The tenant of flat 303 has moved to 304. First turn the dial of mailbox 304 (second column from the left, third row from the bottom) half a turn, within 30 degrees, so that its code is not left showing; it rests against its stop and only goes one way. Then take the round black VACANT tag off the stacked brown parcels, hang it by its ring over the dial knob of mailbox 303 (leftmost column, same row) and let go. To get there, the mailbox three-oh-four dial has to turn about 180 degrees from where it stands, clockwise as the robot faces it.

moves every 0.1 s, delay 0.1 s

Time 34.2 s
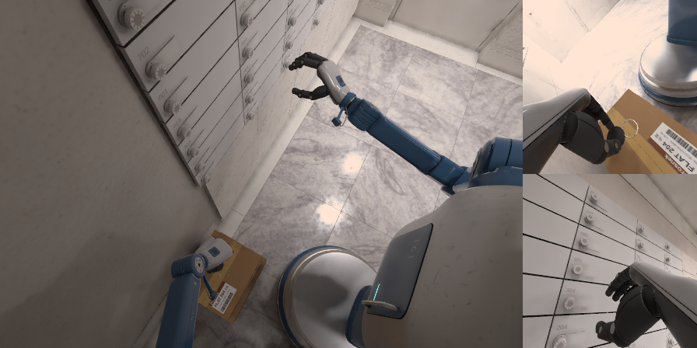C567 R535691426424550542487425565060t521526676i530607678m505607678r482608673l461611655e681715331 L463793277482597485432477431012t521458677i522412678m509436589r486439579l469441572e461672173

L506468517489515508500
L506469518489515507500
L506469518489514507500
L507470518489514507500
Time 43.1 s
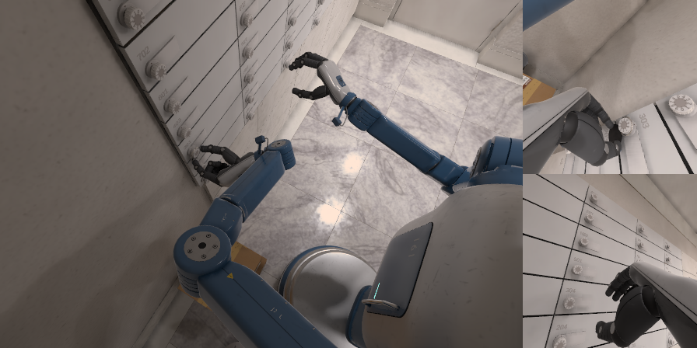C567 R535691426424550542487425565060t521526676i530607678m505607678r482608673l461611655e681715331 L454708355416517552546471584016t521460677i522407678m509438605r486443594l470445584e475647262

hold
hold
L502498498500500500500m499500500
L505498497
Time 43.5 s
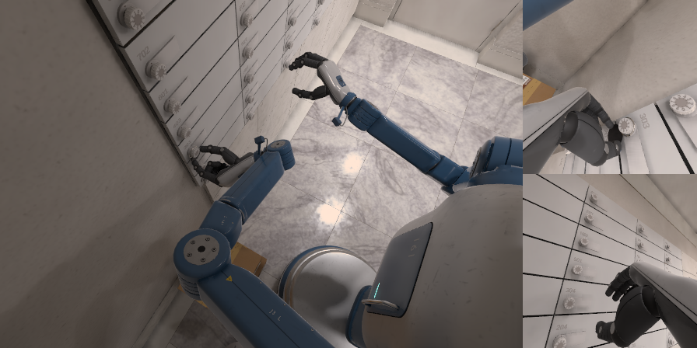C567 R535691426424550542487425565060t521526676i530607678m505607678r482608673l461611655e681715331 L454709354416517552546471584016t521460677i522407678m509438605r486443594l470445584e475650261

L508498495i500501500e502493505
L511499493t500501500i500499500e503482511
L517499490t500505500i501496500e505472517
L522499486t500508500i501492500e507468519
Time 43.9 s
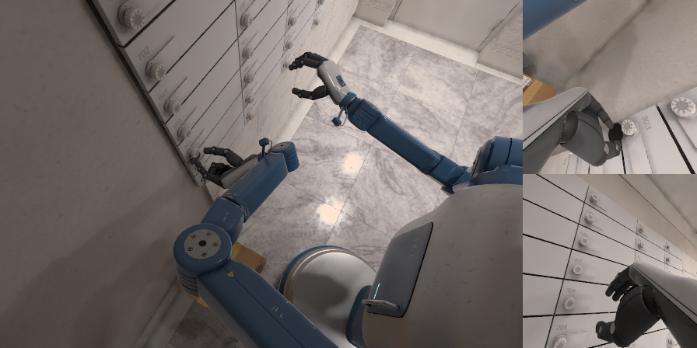C567 R535691426424550542487425565060t521526676i530607678m505607678r482608673l461611655e681715331 L458709352416516552546471584017t521460677i522407679m508438605r486443594l470445584e475646263

L525497484t500510500i500489500m499500500e509467519
L525496482499499498500e510469518
L526493477497499494500e504470510
L526490472494499489500t500502500e495472499
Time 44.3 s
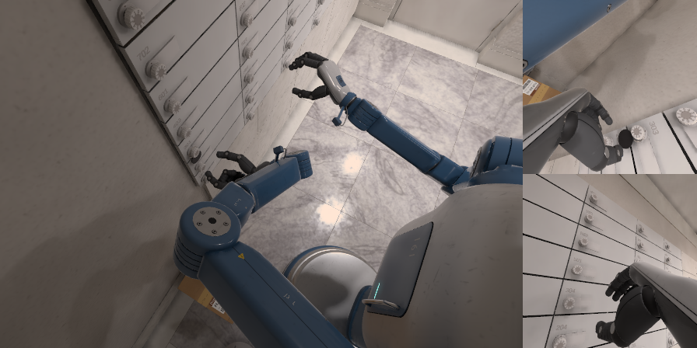C567 R536691426424550542487425565060t521526676i530607678m505607678r482608673l461611655e681715331 L469708345417518553547471584032t521470677i523396679m507438605r486443594l470445584e478632270

L523488470492499485500
L517487471491498484500
L511487472490498484500
L508488474491499485500
